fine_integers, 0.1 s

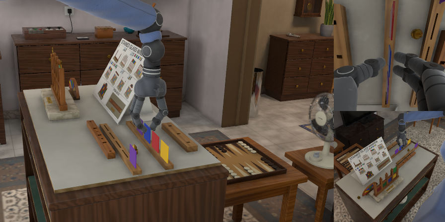R 795 -510 83, -4 0 -100, -100 -2 4, 15, tips 0 -19 176, 15 18 178, -15 18 178. Base. Camera 349 -1748 610, 36 87 -34, 93 -37 4
79495,-50976,8345,22217,-21795,-510,1492,0,-1940,17647,1517,1791,17769,-1517,1812,17813,0,0,0

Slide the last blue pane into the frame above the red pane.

79497,-50917,8422,22225,-21804,-494,1274,0,-1694,17646,1517,1596,17766,-1517,1567,17811,2,0,0
